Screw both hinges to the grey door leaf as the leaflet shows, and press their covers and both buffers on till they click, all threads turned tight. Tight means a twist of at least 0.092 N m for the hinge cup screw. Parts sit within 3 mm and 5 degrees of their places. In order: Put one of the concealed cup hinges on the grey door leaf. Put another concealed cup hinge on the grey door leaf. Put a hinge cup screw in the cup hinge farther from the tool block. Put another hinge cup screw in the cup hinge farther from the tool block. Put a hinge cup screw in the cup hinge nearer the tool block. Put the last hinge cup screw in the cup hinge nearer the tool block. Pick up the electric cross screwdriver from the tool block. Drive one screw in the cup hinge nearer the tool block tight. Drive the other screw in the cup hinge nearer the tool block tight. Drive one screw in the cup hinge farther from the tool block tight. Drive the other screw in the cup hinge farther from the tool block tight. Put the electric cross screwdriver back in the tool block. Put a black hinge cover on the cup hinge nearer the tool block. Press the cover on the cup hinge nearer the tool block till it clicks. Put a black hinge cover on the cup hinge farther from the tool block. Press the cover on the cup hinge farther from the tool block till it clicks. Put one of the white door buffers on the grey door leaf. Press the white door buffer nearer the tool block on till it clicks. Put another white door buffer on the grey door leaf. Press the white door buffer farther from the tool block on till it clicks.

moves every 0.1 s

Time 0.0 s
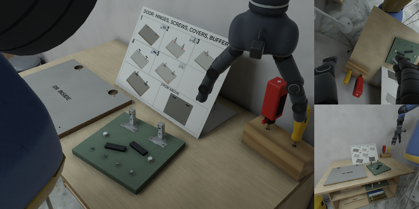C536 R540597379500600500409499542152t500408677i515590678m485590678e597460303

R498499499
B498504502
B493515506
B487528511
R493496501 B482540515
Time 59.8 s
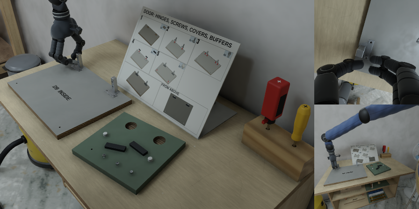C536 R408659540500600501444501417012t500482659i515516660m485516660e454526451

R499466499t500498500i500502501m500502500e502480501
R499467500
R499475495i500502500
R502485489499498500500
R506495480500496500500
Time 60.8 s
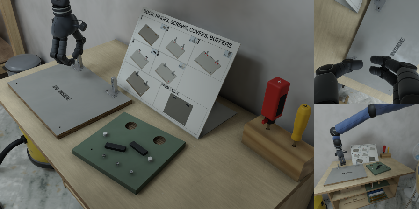C536 R417648514501600502460502408016t500480659i515518660m485518660e480511444

R518502445499488500500e538490481
R518502446499489500500
R518503446499489500500
R518503446499489500500
R518503445498488500500
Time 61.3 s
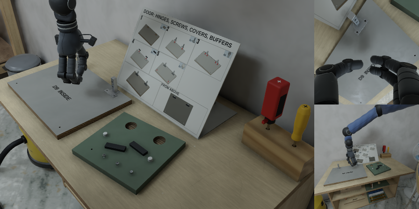C536 R428650486501600502480502402016t500480659i515518660m485518660e501506433

R518503445498488500500e531495478
R518503446499489500500e529495478
R518502446499489500500e530496476
R518502445499489500500e535508471
R518503445499488500500e539517466
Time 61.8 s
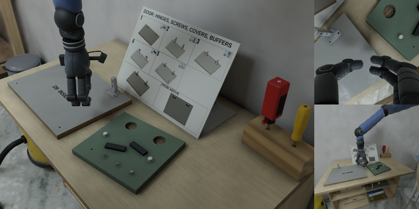C536 R439652457500600502501502400016t500480659i515518660m485518660e518504420

R518503445499488500500e536515466
R518503446499489500500e531507468
R517503446499489500500e531513466
R517503446499489499500
R518503446499489499500
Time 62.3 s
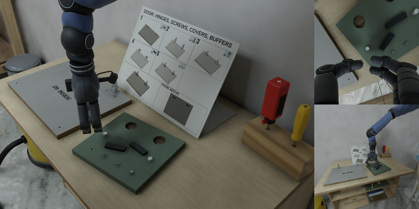C536 R449654430500600502522502402016t500480659i515518660m485518660e535511403

R517502449499489500500
R514503455499491500500e531526454
R510503465499493500500e525530458
R507505476499495500500e516520471
R503507490
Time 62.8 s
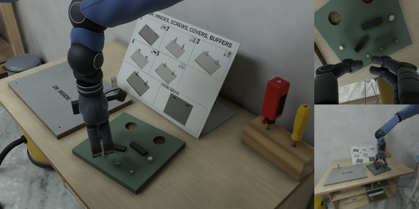C536 R456656411499600501535501406016t500480659i515518660m485518660e548519384

R500509496
R499505499500500499500
R499501499
hold
hold
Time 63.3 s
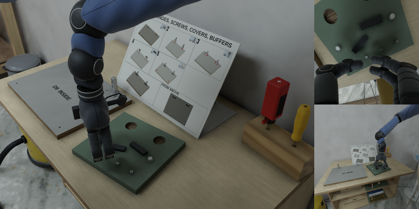C536 R457659411500600501535501406016t500480659i515518660m485518660e548522384

hold
hold
hold
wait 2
R499503499
R498507499499500500500
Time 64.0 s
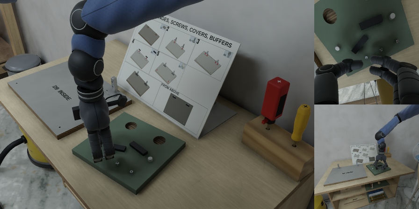C536 R457660411500600501535501406016t500480659i515518660m485518660e548522384

R498511500
R498513501
R498511500500499500500
R499508499
R499504499
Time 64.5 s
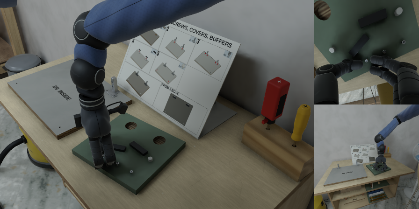C536 R456666411500600500536500407016t500480659i515518660m485518660e547526385

hold
R498499500
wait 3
Rt500506500i500495500m500495500
hold
Rm500495500
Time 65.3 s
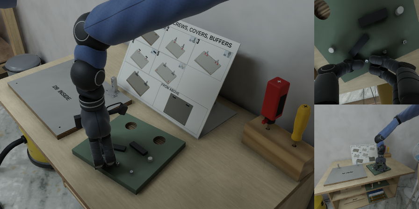C536 R456666411500600500536500407009t500484659i515515660m485515660e547527385

Rt500504500i500495500m500495500
Rt500503500i500495500m500495500
Rt500504500i500495500m500495500
Rt500499500i500499500m500499500
Rt500500499m500500499
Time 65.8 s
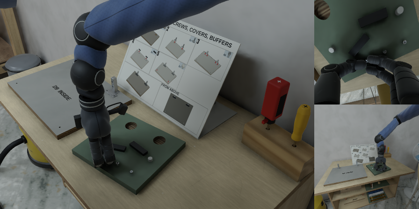C536 R456666411500600500536500407000t500488659i515510660m485509660e547527385

Ri500500499
Rt500502499i500498499m500499499
hold
hold
R499494499m500499500
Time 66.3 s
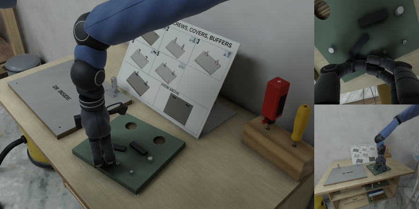C536 R456666411500600500536500407000t500488658i515510660m485509659e547527385

R499489499
R498484500
R498482502e503487498
R496484508500499500500e498487504
R493488517499498500500
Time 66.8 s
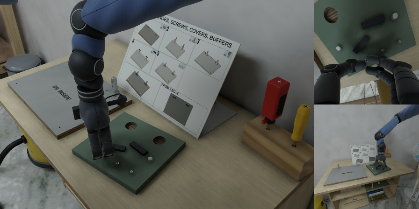C536 R456659413499600500536501407000t500488658i515510660m485508659e547522385

R489491530499497500500
R486493541500496500500
R483494548500495499500
R482494551500494499500e477494534
R482493552501494500500e476492531
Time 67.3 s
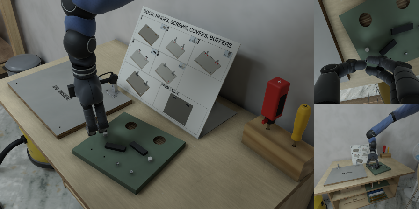C536 R449656434500600499544499410000t500488658i515510660m485508659e537518401

R482493551501495500500
R482493551501495500500
R482494552500495500500
R483492553501494500500
R482492552501494500500e472494528
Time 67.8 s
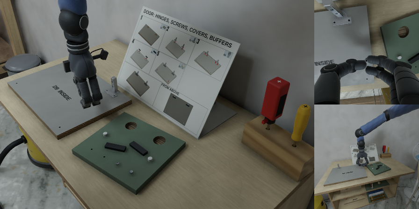C536 R439653461500600499552499415000t500488658i515510660m485508659e523516416

R482493552501495500500
R482493552501495500500
R483492552501495500500
R482493551501494500500
R482493552501494500500
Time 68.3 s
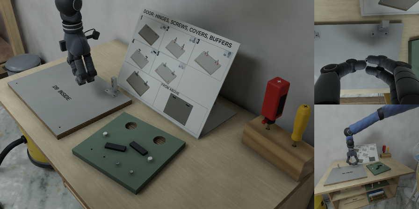C536 R430650489500600499561499421000t500488658i515510660m485508659e506514430

R482493552501495499500
R482493552501495499500
R482493551501494500500e459500523
R483493549501495500500e458500522
R484493546502495500500e458502520
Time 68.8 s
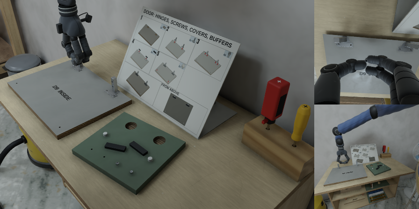C536 R421647516500600498568499427000t500488658i515510660m485508659e484513442

R486495538502496499500
R490499528501497499500
R494505515
R498506506
R499506501502500500500
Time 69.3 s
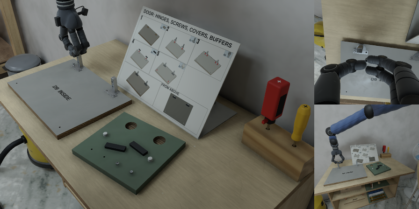C536 R416648529500600499572499430000t500488658i515510660m485508659e471515447

R499503500
hold
hold
hold
hold
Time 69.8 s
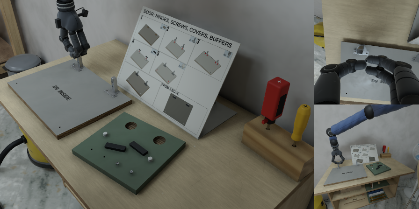C536 R416649530500600500572500430000t500488658i515510660m485508659e471516447

hold
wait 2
R498504498
R498509498
R499515498499500500500
R499517499
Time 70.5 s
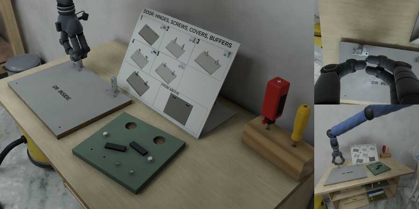C536 R416653529500600500572500430000t500488658i515510660m485508659e470518447

R499519499
R498518499
R498515499
R499511499
R499507499
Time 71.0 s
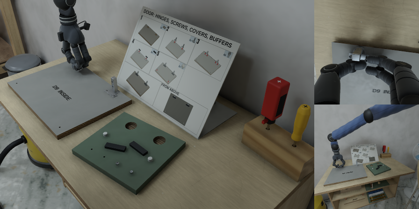C536 R416662529500600499572500430000t500488658i515510660m485508659e468525448

R499505499
R499502499
hold
R499499499
hold
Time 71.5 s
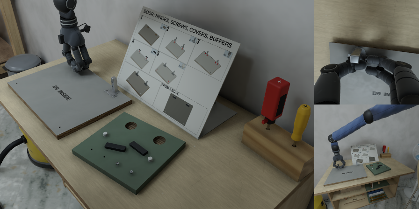C536 R416664529500600499572500430000t500488658i515510660m485508659e468526448

hold
hold
R499500499
R499501499
hold
hold
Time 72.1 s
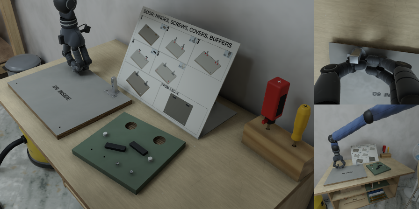C536 R416664529500600499572500430000t500488658i515510660m485508659e468526448

hold
Ri500500501
Rt500498500i500502500m500502500
Rt500497500i500503500m500503500
Rt500495500i500505500m500505500
Rt500495500i500505500m500507500
Ri500504500
hold
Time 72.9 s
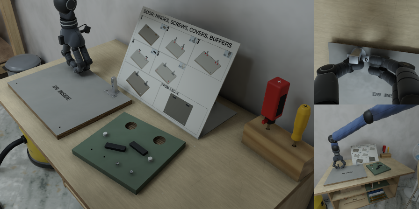C536 R416665529500600499572500430010t500482658i515515660m485515659e468526448

Rm500502501
Rt500500501
R499495500
R499489500
R499480499
R499473498
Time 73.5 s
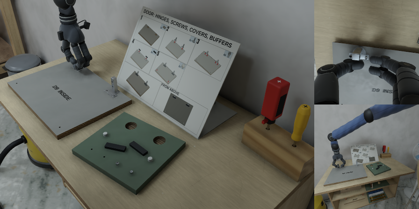C536 R416659529500600500572500430011t500482659i515516660m485516660e469524448

R498468498t500498500i500503500m500502500
R498467499
R500474496
R503484491499501500500
R506494481499502500500
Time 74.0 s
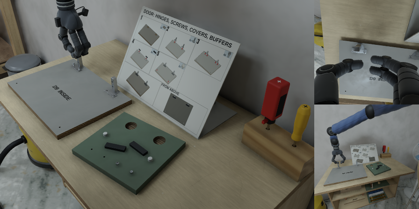C536 R417647526500600499571500430016t500480659i515519660m485518660e474515446

R509499470499503500500
R514501460500504500500
R517501453500504500500
R519502448500505500500
R518503447499505500500
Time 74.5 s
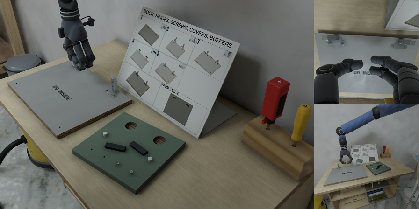C536 R426648504500600501565500424016t500480659i515519660m485518660e494513437

R518503448499505500500e537501477
R518503448499505500500
R518503448499505500500
R518503448499505500500
R518502448499505500500
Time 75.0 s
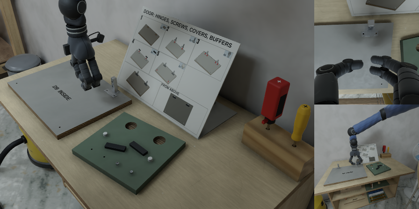C536 R437650477500600500558500419016t500480659i515519660m485518660e514514424

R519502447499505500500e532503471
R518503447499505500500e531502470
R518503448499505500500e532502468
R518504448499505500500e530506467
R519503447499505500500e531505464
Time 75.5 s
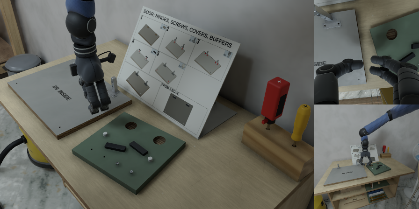C536 R448652450500600500550500413016t500480659i515519660m485518660e531515408

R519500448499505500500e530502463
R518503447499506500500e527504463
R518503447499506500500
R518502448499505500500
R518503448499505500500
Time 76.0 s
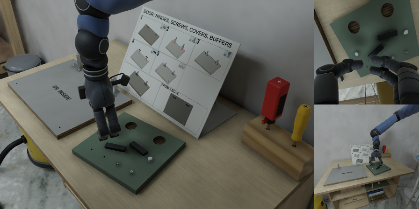C536 R459654422499600500541500409016t500480659i515519660m485518660e546517388

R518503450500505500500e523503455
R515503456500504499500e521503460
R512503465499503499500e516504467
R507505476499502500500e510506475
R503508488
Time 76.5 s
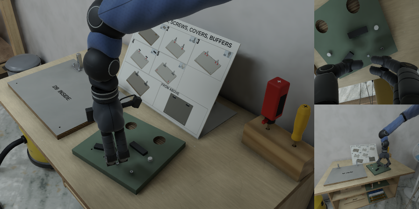C536 R466656404499600500536501407016t500480659i515519660m485518660e555519370

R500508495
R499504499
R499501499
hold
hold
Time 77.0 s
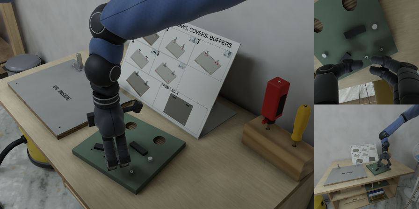C536 R466658403499600500536500407016t500480659i515519660m485518660e555521369

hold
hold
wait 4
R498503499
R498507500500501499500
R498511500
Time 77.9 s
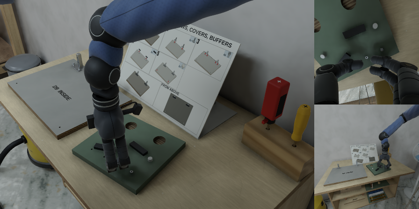C536 R466661404500600500535500406016t500480659i515519660m485518660e555522370

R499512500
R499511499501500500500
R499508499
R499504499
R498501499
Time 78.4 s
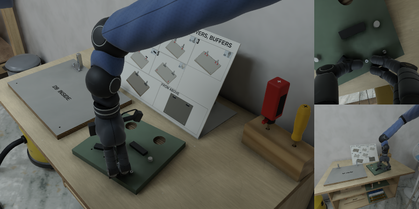C536 R466666404500600501535501406016t500480659i515519660m485518660e555526370

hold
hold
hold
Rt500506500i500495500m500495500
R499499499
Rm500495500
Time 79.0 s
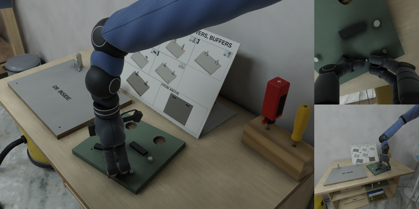C536 R466666404500600501535501406007t500485659i515515660m485514660e555526370

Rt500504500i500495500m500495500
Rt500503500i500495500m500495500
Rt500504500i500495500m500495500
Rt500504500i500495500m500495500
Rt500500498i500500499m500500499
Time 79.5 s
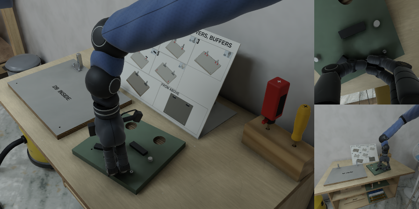C536 R466666404500600501535501406000t500489660i515510661m485508660e555526370

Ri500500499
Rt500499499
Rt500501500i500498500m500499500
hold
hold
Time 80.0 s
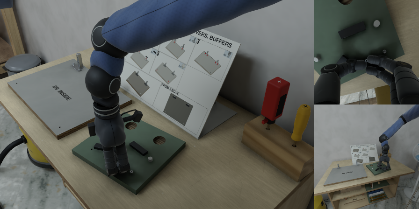C536 R466666404500600501535501406000t500489658i515510660m485508659e555526370

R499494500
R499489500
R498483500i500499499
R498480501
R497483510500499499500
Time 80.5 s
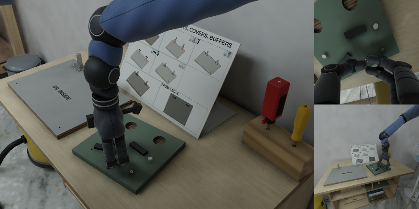C536 R466659404500600501535501406000t500489658i515510660m485508659e555523369

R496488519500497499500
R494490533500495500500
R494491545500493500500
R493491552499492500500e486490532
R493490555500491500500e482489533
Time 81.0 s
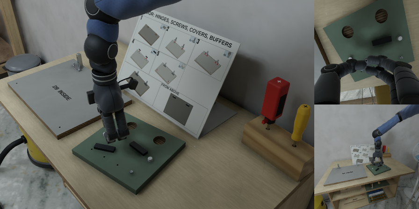C536 R463655425500600500545500411000t500489658i515510660m485508659e549519382

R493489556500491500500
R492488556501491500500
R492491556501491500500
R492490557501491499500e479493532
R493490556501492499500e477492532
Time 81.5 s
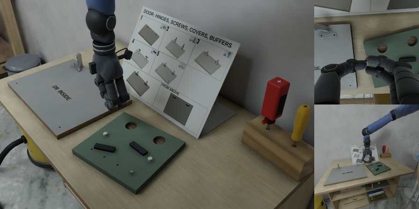C536 R459650455500600500560500420000t500489658i515510660m485508659e538514399

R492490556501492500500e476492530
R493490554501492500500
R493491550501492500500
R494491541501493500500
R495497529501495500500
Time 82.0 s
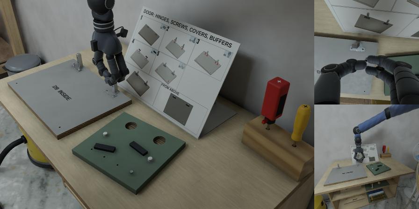C536 R456646481500600500570500429000t500489658i515510660m485508659e526510413

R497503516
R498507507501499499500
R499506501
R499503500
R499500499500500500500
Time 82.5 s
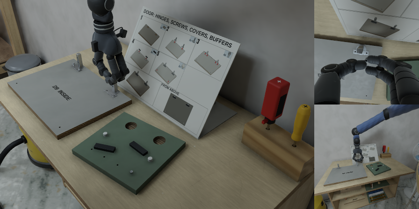C536 R455649484500600501571501430000t500489658i515510660m485508659e523512416

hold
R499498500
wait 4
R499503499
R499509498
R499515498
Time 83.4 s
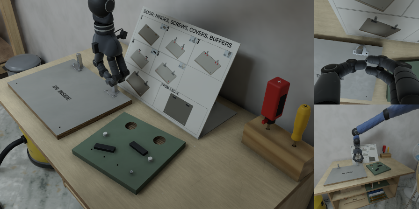C536 R455651484500600501571500430000t500489658i515510660m485508659e523514416

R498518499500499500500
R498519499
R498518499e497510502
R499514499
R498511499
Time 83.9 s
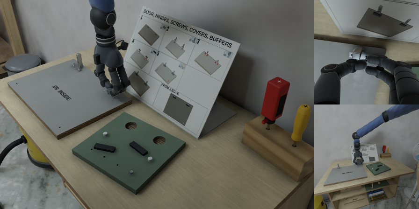C536 R455661484500600500572500430000t500489658i515510660m485508659e521519418

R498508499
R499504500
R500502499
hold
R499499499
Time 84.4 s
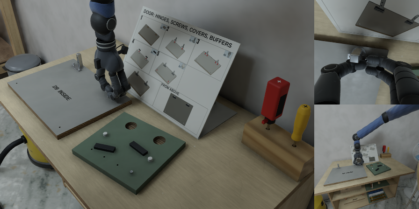C536 R455664484500600501572501430000t500489658i515510660m485508659e521521418

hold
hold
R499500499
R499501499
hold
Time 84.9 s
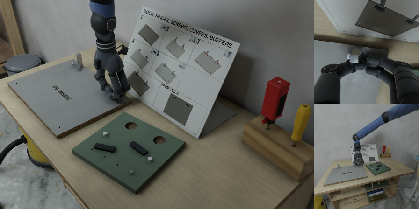C536 R455664484500600501572501430000t500489658i515510660m485508659e521521418

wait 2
Ri500500501
Rt500498500i500502500m500502500
Rt500497500i500503500m500503500
Rt500495500i500505500m500505500
Rt500494500i500505500m500507500
Rt500496500
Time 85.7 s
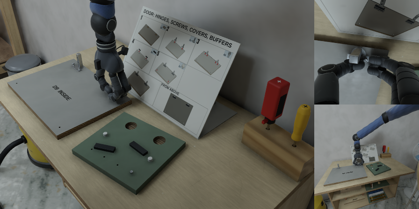C536 R455664484500600501572501430009t500483658i515515660m485513659e521521418

hold
hold
hold
R499495500
R499489500
R499480499
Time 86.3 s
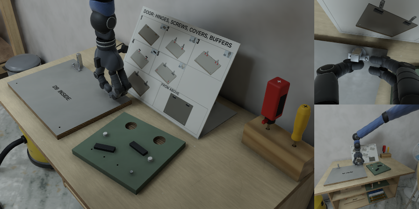C536 R455662484500600501572500430011t500482658i515516660m485516659e521520418

R498471499
R498466500t500498500i500503500m500503500
R498466499
R499474497500501500500i500502500
R501485492500503500500
